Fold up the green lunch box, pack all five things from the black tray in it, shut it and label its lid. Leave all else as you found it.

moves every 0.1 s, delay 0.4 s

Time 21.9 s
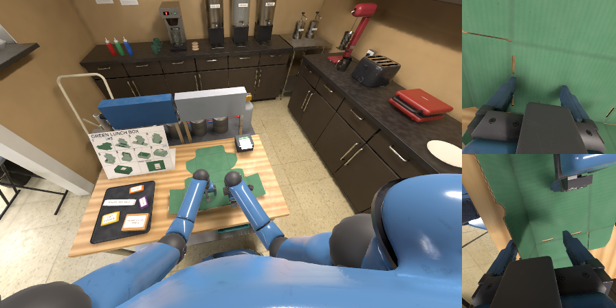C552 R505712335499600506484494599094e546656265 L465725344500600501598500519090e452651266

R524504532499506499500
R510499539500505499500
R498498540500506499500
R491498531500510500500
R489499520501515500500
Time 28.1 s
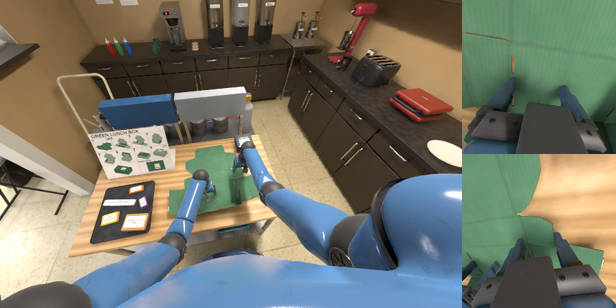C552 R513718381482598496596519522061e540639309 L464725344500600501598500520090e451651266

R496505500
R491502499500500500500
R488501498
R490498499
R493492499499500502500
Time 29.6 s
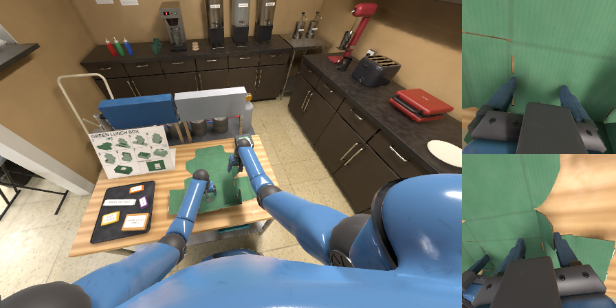C552 R504711379481598496596520522060e537640306 L465725344500600501598500520090e451651267

R482526497
R490520499500500501510 L500511494499501500492
R496498500 L497498493
R500477498500500499500 L494482492
R509476485501499494500 L490462493
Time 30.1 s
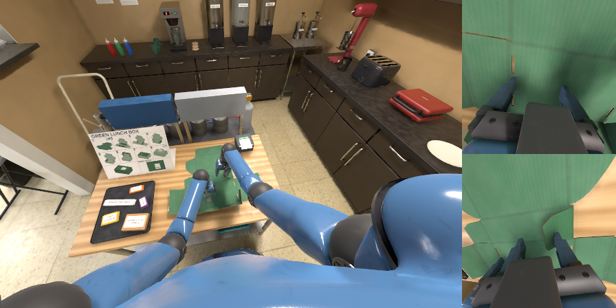C552 R485717375480598495596520521060e528636308 L465725344500600501598500520090e451651266

R517486470503499490500 L487454486500500500492
R522500460503500487500 L484460474
R522511459502501487500 L483469463499500500492
R516520466501500492500 L482479456
R509525476 L482487453499500500492
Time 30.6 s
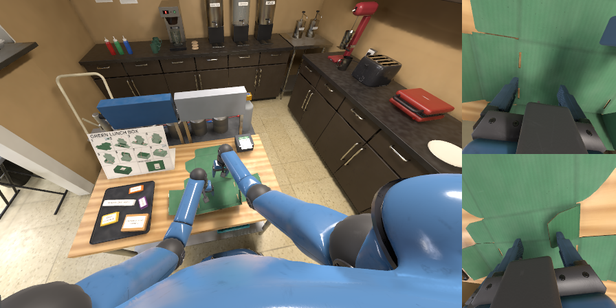C552 R484714371484599496596517522070e528639302 L462717340500600500598500519082e450652260

R504523487500500499500 L483494451
R501518494 L485501452499500500492
R500515497 L489517463
R500514498 L493533477500499501492
R501514498 L496545490500498501500
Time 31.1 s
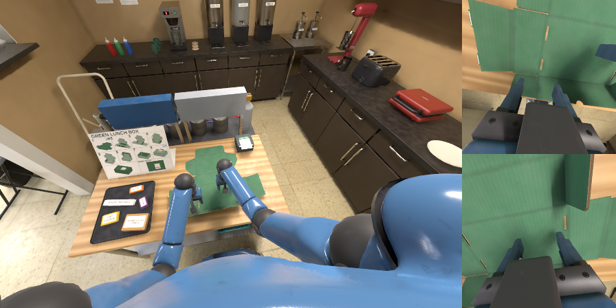C552 R493721353500600500597500523070e534649286 L453702321500600500598500519058e447656242

L495547502499497500492
L485530517
R501514498 L476510529500500500492
L478501537
L487500541
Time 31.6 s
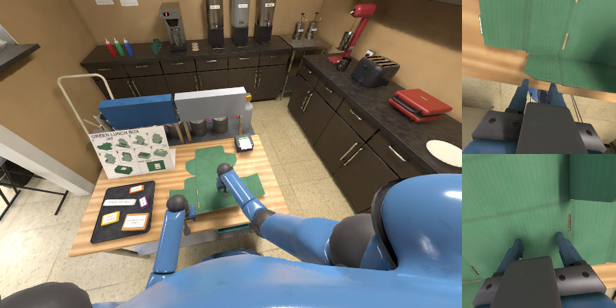C552 R493726354500600501597500522069e533649288 L448714305500600500598500520042e445656226

L503500542
L518500537500499500534
L530501523
L535502507500500500500
L529502493
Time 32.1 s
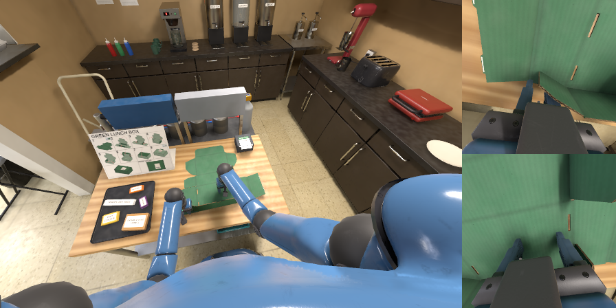C552 R493725353500600501597500522069e533649287 L439722319500600500598500522026e445657241

L520502489
L508501507
L499501529
L494500544
L490500550
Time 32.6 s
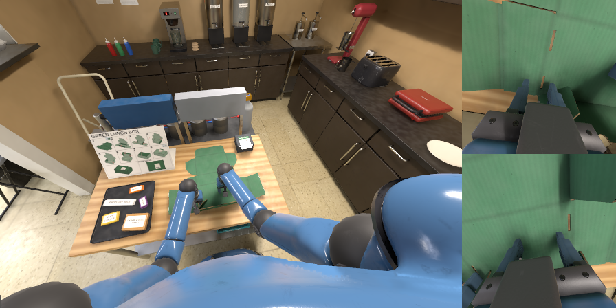C552 R493725353500600500597500522069e533649287 L453722327499600500598501522047e447656249

L480499548500500498500
L469498542501500497500
L463497538501500497500
L462497534501500497500
L469498527501500497500
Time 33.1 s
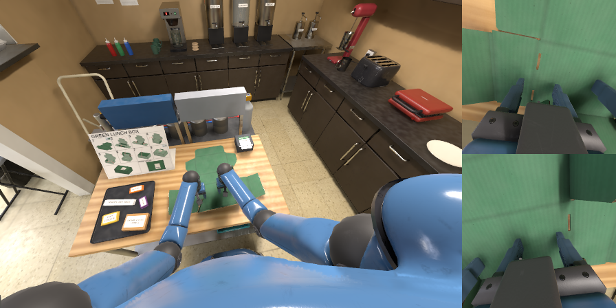C552 R493725353500600500597500522069e533649287 L453722342500600500598500522060e448652264

L478499519500500498500
L488500511500500499500
hold
hold
hold
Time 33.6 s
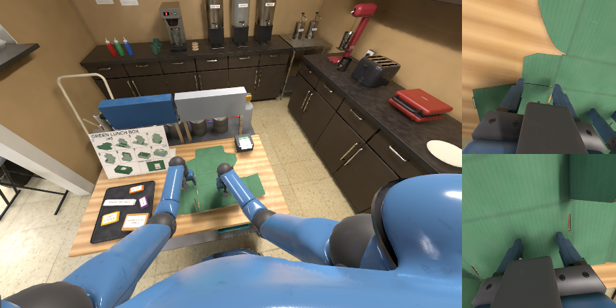C552 R493725353500600500597500522069e533649287 L436720361506600501597494522060e441643283

hold
hold
L499503503
L499504505
hold
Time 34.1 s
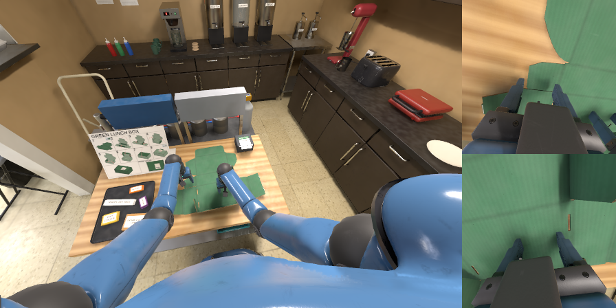C552 R493725353500600500597500522069e533649287 L433719363507600501597493522060e439641286

hold
hold
L499508501
L499513501
L499515501
L500513501
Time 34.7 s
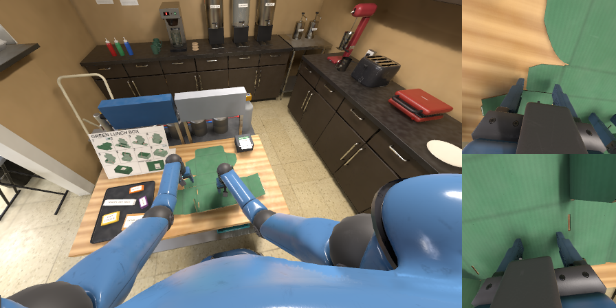C552 R493725353500600500597500522069e533649287 L432720364507600501597493522060e439640287

L503508502
L506503503
L508503504
L508503504
L507503504
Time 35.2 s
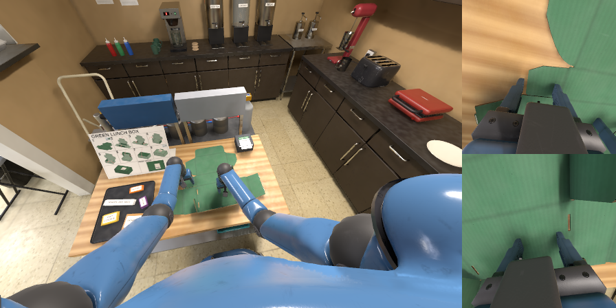C552 R493725353500600500597500522069e533649287 L432725363507600501597493522060e439639289

hold
L506499503501501496500
L506494503502501493500
L506490504502500490500
L507487504502500488500
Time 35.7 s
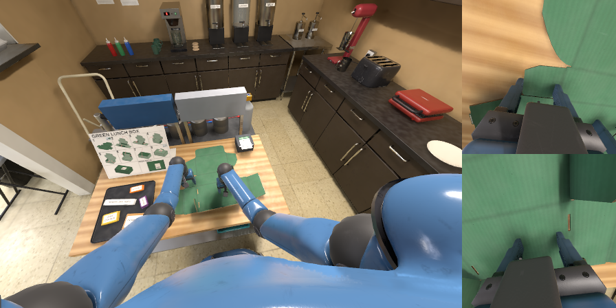C552 R494725353500600500597500522069e534650287 L435726364505600501597495522062e440639290

L509486504502500491500
L509488504
L500496502500501499500
L489507499499501501500
L488519500499500502500
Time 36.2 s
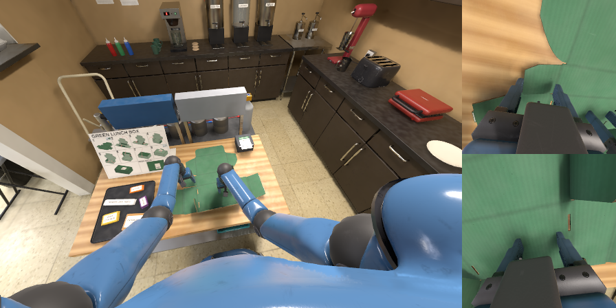C552 R494725353500600500598500522069e534650287 L435721364515599504596484522062e438641287

L494524501499500503500
L499517502
L503507503
L508503504
L512502505
